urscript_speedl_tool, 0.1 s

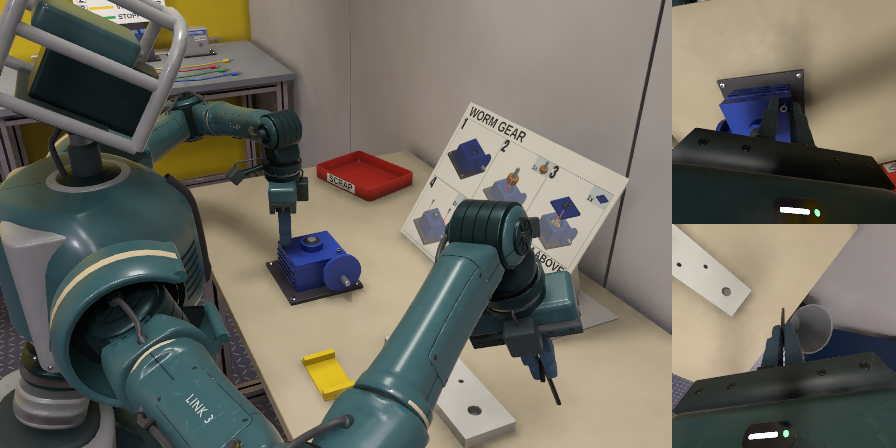R 222 482 573, 40 90 17, 90 -36 -24, 4. L -103 589 1074, -1 100 0, -5 0 100, 17. Base. Camera 666, -1 47 88, 100 2 0

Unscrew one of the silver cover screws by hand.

speedl(in_tool([0.000, 0.000, 0.000, 0.00, 0.00, 0.00]), a=5) # right
rq_move(254) # right
speedl(in_tool([0.003, 0.003, 0.000, 0.03, 0.01, 0.38]), a=5) # left
rq_move(255) # left
set_base([0.000, 0.000, 0.00])
